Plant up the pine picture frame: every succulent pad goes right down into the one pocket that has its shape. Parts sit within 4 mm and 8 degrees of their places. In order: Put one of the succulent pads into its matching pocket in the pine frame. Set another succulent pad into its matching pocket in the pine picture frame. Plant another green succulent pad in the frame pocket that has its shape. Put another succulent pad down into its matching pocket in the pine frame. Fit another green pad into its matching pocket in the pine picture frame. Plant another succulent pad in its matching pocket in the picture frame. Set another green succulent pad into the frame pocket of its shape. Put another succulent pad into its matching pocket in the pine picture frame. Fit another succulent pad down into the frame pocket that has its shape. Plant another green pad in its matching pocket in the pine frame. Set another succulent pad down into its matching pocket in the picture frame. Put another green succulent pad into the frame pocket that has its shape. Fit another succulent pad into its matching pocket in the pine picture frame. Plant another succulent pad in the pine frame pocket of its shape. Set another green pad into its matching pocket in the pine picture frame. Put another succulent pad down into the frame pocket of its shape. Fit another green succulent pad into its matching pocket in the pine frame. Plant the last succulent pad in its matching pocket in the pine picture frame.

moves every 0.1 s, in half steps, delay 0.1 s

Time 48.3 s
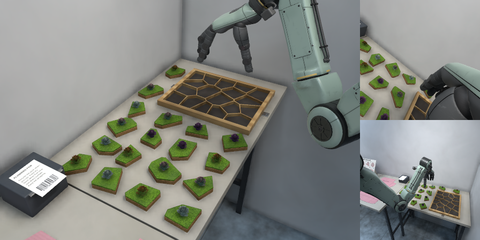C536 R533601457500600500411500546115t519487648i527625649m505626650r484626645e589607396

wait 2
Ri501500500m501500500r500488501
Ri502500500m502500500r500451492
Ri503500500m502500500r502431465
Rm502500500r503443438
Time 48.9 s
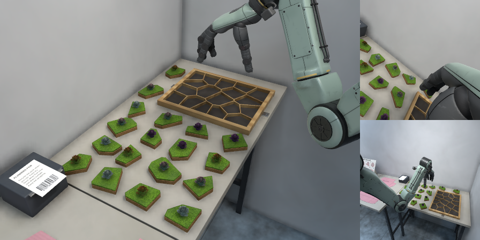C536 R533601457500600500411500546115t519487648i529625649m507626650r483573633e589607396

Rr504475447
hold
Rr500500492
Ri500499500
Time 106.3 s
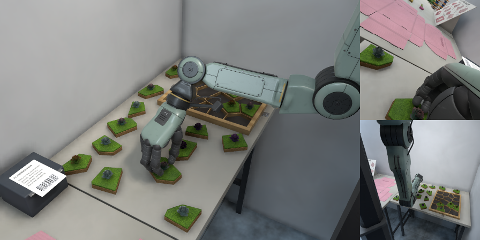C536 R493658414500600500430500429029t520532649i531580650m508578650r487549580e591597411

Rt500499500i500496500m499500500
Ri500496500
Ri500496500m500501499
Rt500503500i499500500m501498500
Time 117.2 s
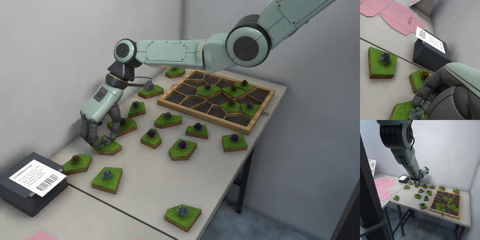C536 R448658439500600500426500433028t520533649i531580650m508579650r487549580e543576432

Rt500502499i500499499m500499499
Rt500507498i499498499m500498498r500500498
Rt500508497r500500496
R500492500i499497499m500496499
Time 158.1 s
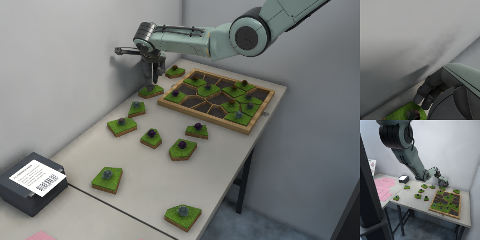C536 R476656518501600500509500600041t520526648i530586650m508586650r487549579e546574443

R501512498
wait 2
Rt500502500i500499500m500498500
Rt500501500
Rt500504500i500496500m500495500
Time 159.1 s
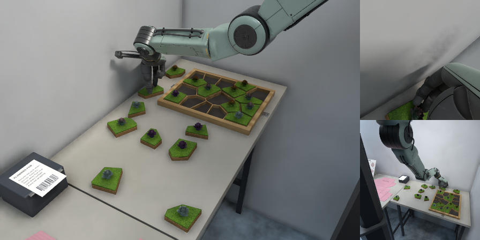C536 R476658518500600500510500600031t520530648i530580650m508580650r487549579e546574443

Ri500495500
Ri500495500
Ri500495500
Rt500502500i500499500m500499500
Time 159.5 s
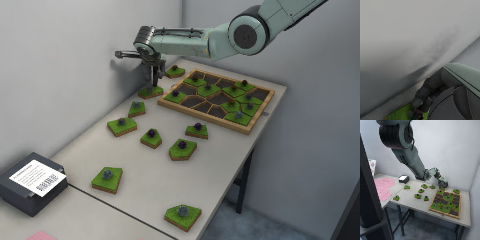C536 R476658518500600500510500600031t519528648i531576650m508581650r487549579e546574443

Rt501507499i500499499m500497499r500500498
Rt501508499m500496499r500500496
R500498500i500497499
R500490500i499495499r500500497
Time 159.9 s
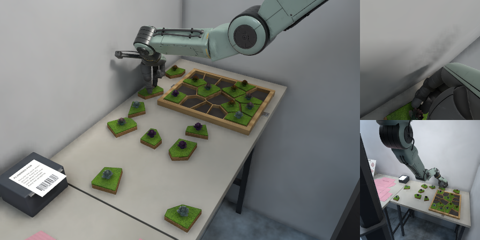C536 R476658518500600500510500600027t520531648i531577650m508577649r487549576e546574443

R500480500i499494499m500498500r500500497
R502468501r500500497
R504456499t500506499r500500497
R514450494500498500500r500501497
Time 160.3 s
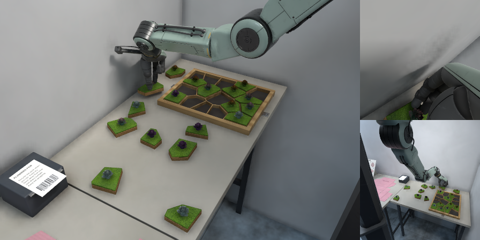C536 R476651518500600500510500600027t519530648i531576650m508576649r487549572e549576441

R527452487
R547466476500496500500
R561478468500494500500t501506499r500501499
R578488462498492499500
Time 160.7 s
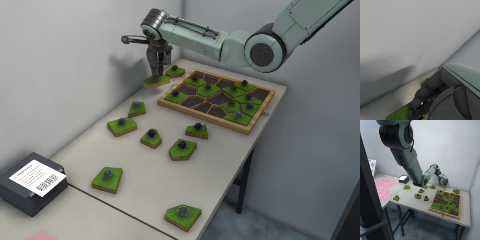C536 R486643513500600501506499600026t519530648i531576650m509576650r487550570e560585435

R590494458498490499500
R595502453500490500500
R593502452500492500500
R581504459499492498500
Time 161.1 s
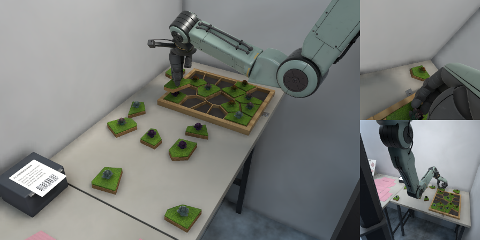C536 R508642502499600500498500600026t519530648i531576650m509576650r487551570e580594423

R557512471499494498500
R534520483
R517528492
R504532499
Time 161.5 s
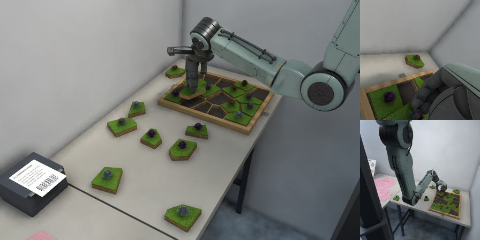C536 R514646499500600500496500600026t519530648i531576650m509576650r487551570e588596417

R500528500
R500516500
R501508498t502506499
hold
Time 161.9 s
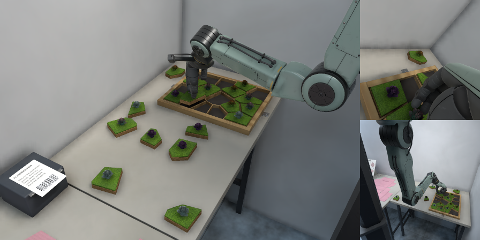C536 R515650499500600500497500600027t519530648i531576650m509576650r487551570e589596417

hold
hold
R501500502
R500502506
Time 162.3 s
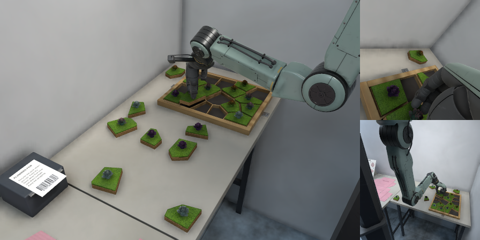C536 R515650499500600500497500600027t520530649i531576650m508576649r487551570e589597417

R500506506
R499510502
R501512498
R501510498
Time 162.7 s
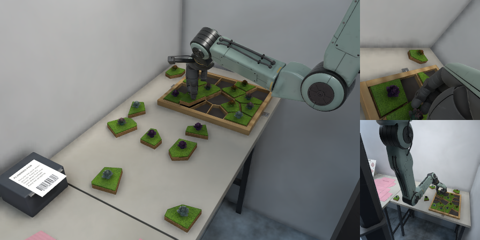C536 R515652499500600500497500600027t520530649i531576650m508576649r487551570e588596417

R500510500
R500510500
R500510500
R500510500
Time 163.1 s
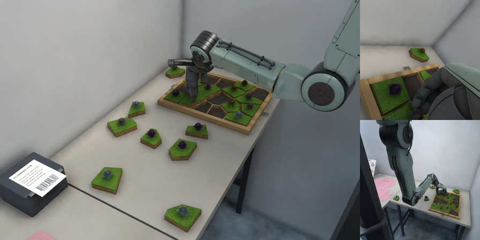C536 R515655499500600500497500600027t520530649i531576650m508576649r487551570e588596417

R500510500
hold
hold
Rt501504499i499496499
Rt500501500i500499500
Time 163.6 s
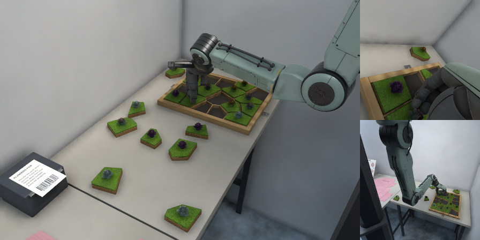C536 R514656499500600500497500600029t519529649i531576650m509577649r487551570e588596417

Rt500499500i500501500m500501500
hold
Rt500499500i500501500m500502500
Rt500499500i500501500
Rt500497500i500504500m500504500
Rt500495500i500510500m500507500r500499503
Rt500496500i500512499r500499506
Rt500498500i500510499m500504500r500499507
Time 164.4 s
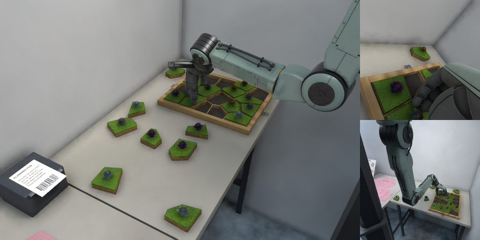C536 R515656499500600500497500600041t519524649i531585650m509584649r487550573e588596417

R500498500i500505500r500499506
R500488500t500501500i500498500
R500478500t500502500r500499502
R500464500t500502500i500496500
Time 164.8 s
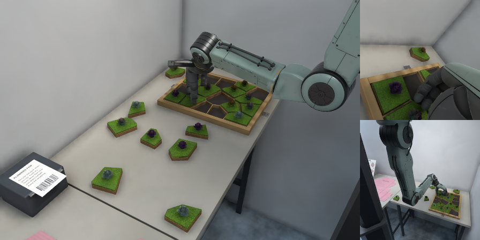C536 R515653499500600500497500600042t519525649i531587649m509585650r487548579e588596417

R496458499t500502500
R482462497
R464474494
R439488488500498500500
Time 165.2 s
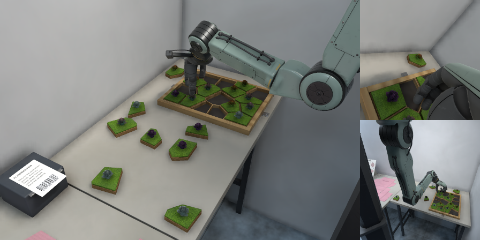C536 R511646499500600500497500600040t519527649i531585650m509585650r487548579e586596419

R414498481
R392500477
R383500474500498500500
R381502473
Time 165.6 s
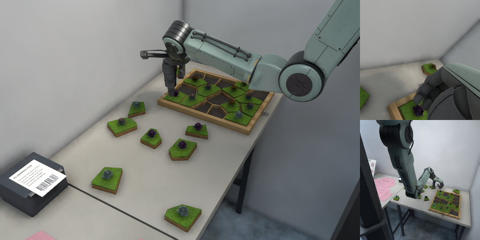C536 R488646494501600500495500600040t519527649i531585650m509585650r487548579e570592424

R389506474499498502500
R412510480499498502500
R437512486
R463510491499498502500
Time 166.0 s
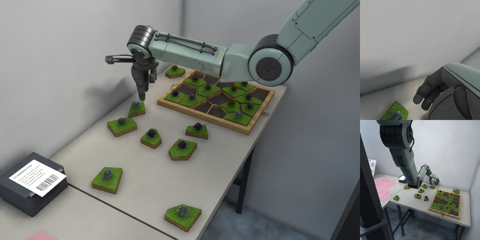C536 R468648489501600500494500600040t519527649i531585650m509585650r487548579e554584427

R484506497
R496504499
hold
hold
hold
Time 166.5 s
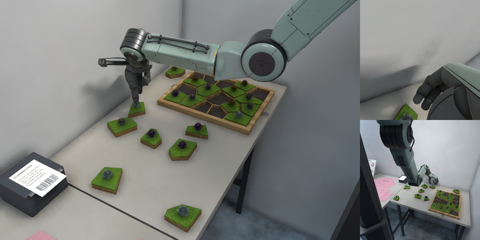C536 R466649489500600500494500600040t519527649i531585650m509585650r487548579e552583427

R500510500
R500520500
R500530500
R500536500
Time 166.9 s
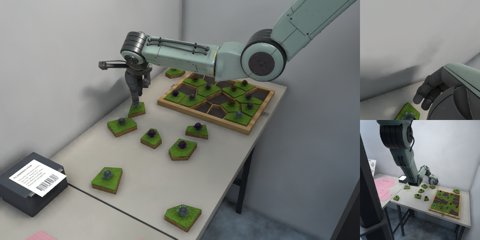C536 R466653489500600500494500600040t519527649i531585650m509585650r487548579e551582427

R502530499
R502520501
R502510501
R500502500
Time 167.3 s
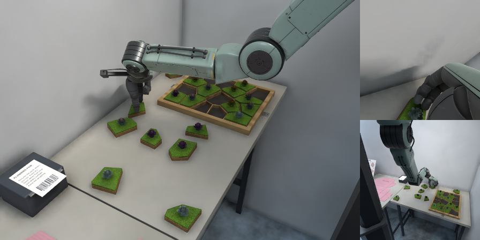C536 R466658489500600500494500600040t519527649i531585650m509585650r487548579e550582428

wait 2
Rt500501500m500499500
Rt500504500i500496500m500496500
Rm500496500
Rt500504500i500496500m500496500
Rt500504500i500496500m500496500
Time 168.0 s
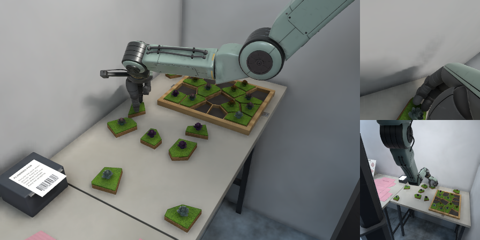C536 R466658489500600500494500600032t519531649i531581650m509581650r487548579e550582428

Rt500504500i500496500m500496500
Rt500504500i500496500m500496500
Rt500500499i500501500m499500500
Rt500504499i499499500m500499500
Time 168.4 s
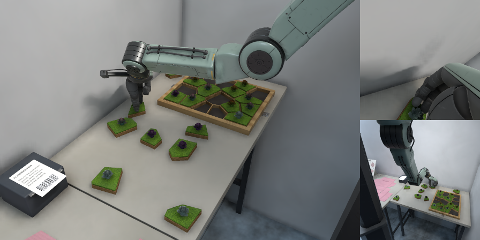C536 R466658489500600500494500600027t519532649i531579650m508578650r487548579e551582428

Rt501507498i499498499m500498499r500500497
Rr500500496
R500492500t500506499i500497499m500497499
R500480500t500505499r500500497
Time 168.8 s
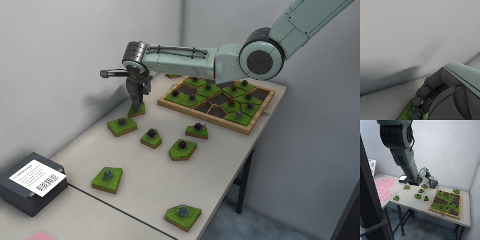C536 R466658489500600500494500600026t520534648i530579650m508578650r487548576e551582427

R500466500r500500497
R503456503r500500497
R509450511500502500500r500501497
R519452520500506500500
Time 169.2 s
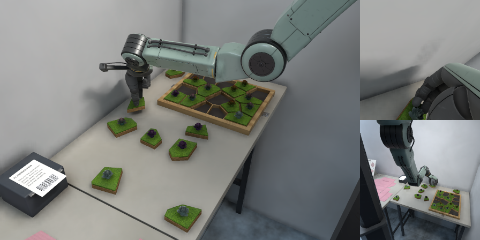C536 R466650489500600500494500600026t520534648i531579650m508578650r487548572e553583427

R538464540500510500500
R556476558500512500500r500501498
R568488572499516498500
R576496583501518498500
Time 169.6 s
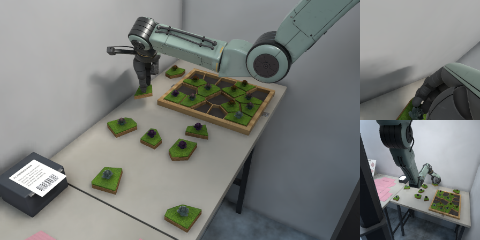C536 R478642501500600500504500600026t520534648i531579650m508578650r487550569e557585431

R579500586500518500500
R582500584500518500500
R580500584502518499500
R580500584502520499500
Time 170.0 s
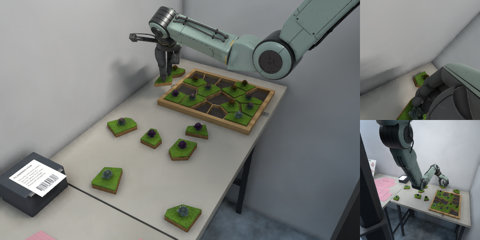C536 R494642518500600499516501599026t520534648i531579650m508578650r487550569e563586437

R579498586500520500500
R578498583500518500500
R572500575502516499500
R561502564502514499500
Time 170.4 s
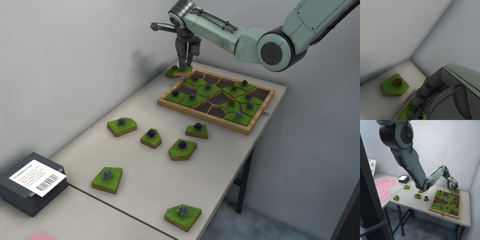C536 R513642539500600500531500595026t520534648i531579650m508578650r487550569e566584445

R543506544500510500500
R526514526500506500500
R511524512502504499500
R503530505
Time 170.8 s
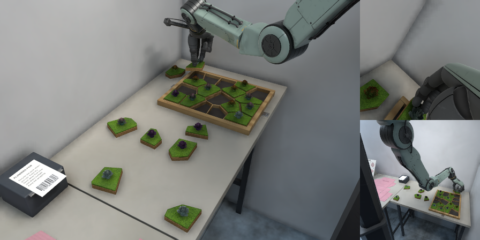C536 R520645545500600499536501593026t520534648i531579650m508578650r487550569e567583449

R500526500
R500518500
hold
R500502500
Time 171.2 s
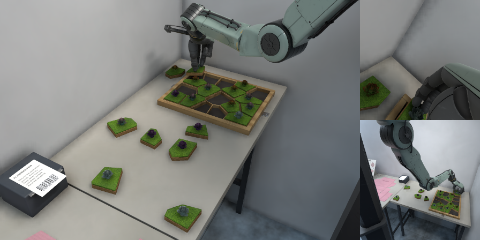C536 R520650546500600500537500593026t520534648i531579650m508578650r487550569e567582449

hold
hold
hold
R501502498500494500500
R501504496500490500500
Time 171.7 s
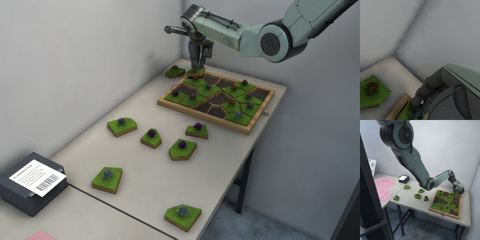C536 R520650546500600500535500594026t520534648i531579650m508578650r487550569e567583449

R501506498t499505500r499501500
R500510500
R500512500
R500510500
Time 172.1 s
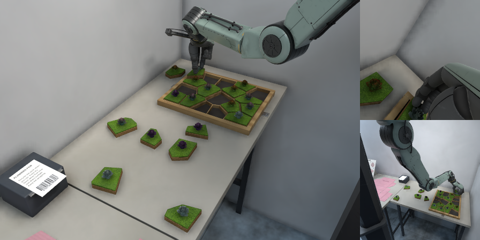C536 R520652545500600500532500595026t519534649i531579650m508578650r486551569e568583449

R500510500
R501510498
R500510500
R500512500
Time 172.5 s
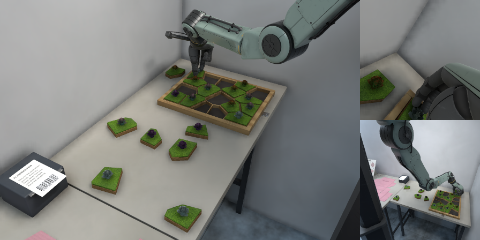C536 R520655545500600500532500595026t519534649i531579649m508578650r486551569e568583449

R500510500
hold
hold
Rt500503499i500499500m500498499
Rt500501500i500499500m500499500
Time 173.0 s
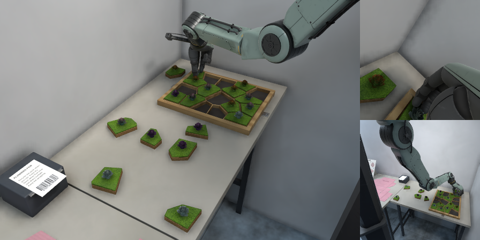C536 R520656545500600500532500595026t519534649i531579650m508578650r486551569e567583449

Rt500499500i500501500m500501500
hold
Rt500498500i500501500m500501500
Ri500501500m500501500
Rt500495500i500504500m500505500
Rt500494500m500504500
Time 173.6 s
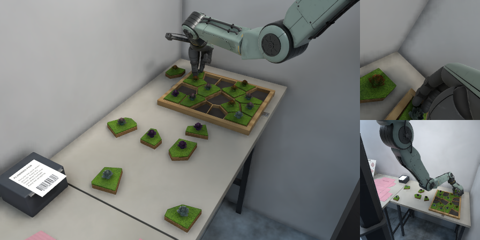C536 R520656545500600500532500595029t518532649i531581650m508580650r486551569e567583449

Rt500494500i500502500
Rr500499502
R500496500t500499500i500499500
R500486500
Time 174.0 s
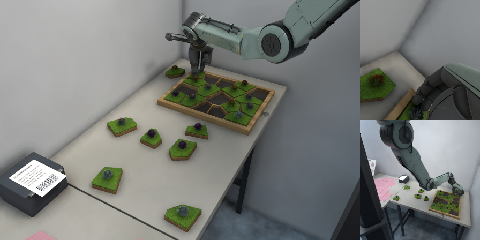C536 R520656545500600500532500595037t519527649i531584650m508584650r486550571e567583449

R500472500i500499500
R500460500t501501500r500499503
R493458504500496500500r501499506
R476466512500488500500i500501500r501499506
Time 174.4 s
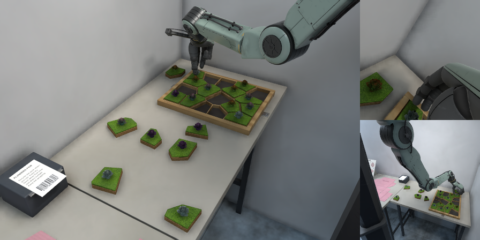C536 R520649545500600501532499595037t519527649i531583650m508584650r486549573e568583448

R456480522498478499500t500501500r500500505
R435496535498466499500r500500503
R426506541500462500500
R429512537502464501500
